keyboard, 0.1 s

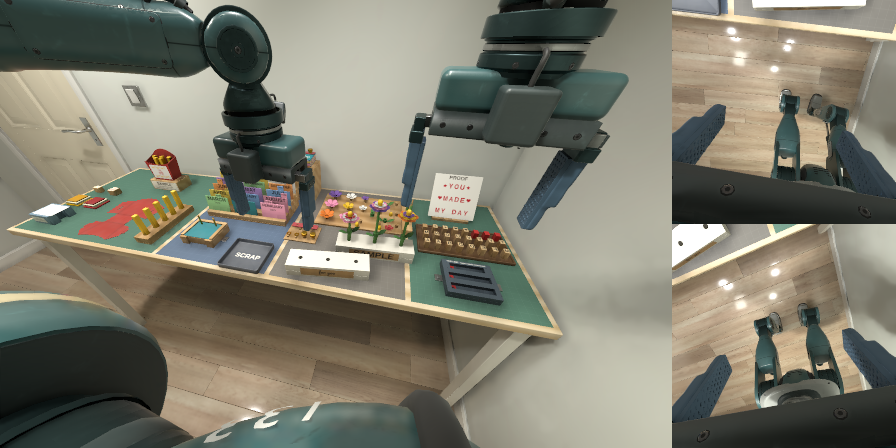R 140 133 205, 0 100 0, 94 0 -34, 110. L -99 210 293, 0 100 0, 94 0 -34, 110. Base. Camera 550, 0 62 79, 100 0 0

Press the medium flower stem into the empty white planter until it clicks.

B 1 0 0.1
